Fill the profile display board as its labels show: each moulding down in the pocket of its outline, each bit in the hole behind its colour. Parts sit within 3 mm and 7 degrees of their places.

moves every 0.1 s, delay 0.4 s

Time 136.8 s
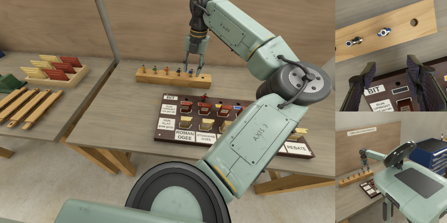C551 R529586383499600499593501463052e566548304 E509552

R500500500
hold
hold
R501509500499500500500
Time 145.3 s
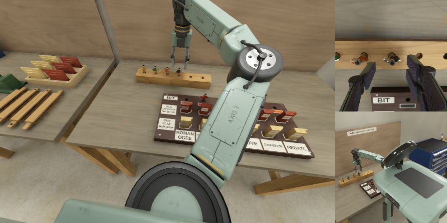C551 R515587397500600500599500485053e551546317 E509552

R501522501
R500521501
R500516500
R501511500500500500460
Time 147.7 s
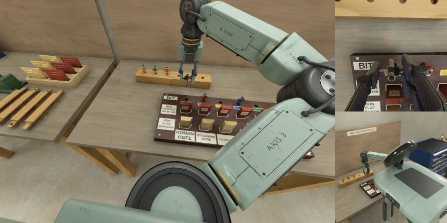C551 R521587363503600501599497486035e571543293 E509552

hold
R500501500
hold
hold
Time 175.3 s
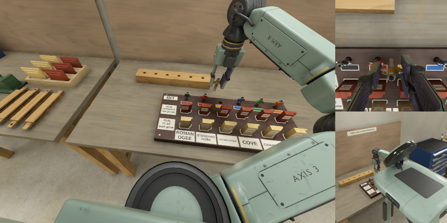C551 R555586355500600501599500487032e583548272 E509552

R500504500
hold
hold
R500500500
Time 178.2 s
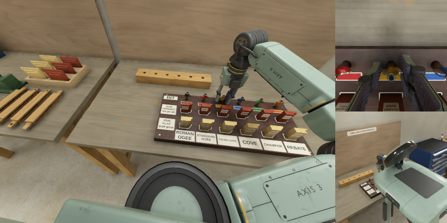C551 R563604351500600501599500487032e587557265 E509552

R499488500
R499475500
R500461499
R499452498
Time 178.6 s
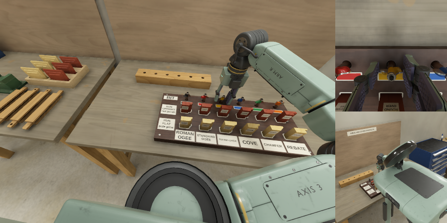C551 R563604351500600501599500487042e588557265 E509552

R499448497
R499452495
R499463493
R498475490
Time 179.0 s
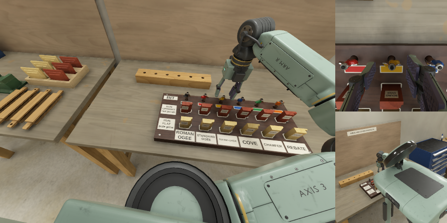C551 R563594351500600501599500487053e586552265 E509552

R498488485
R499498485
R500500492
hold
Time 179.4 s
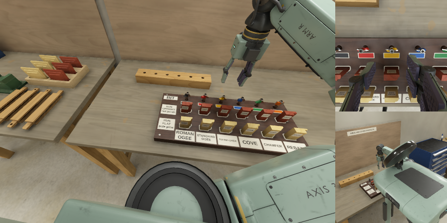C551 R562574349500600501599500487053e583542265 E509552

hold
hold
hold
hold
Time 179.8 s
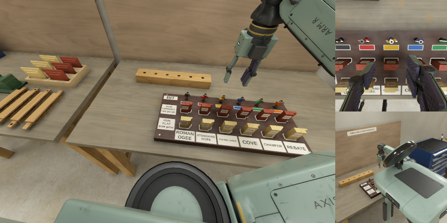C551 R562571344500600501599500487053e583541261 E509552

hold
hold
hold
hold
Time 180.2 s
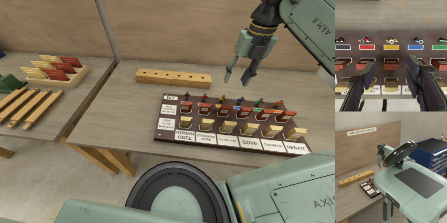C551 R562571344500600501599500487053e583541261 E509552

hold
hold
hold
hold
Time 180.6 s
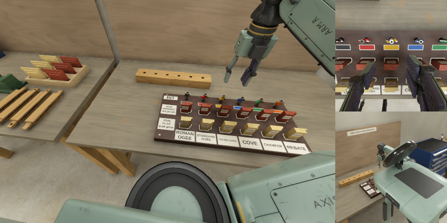C551 R562571344500600501599500487053e583541261 E509552

done
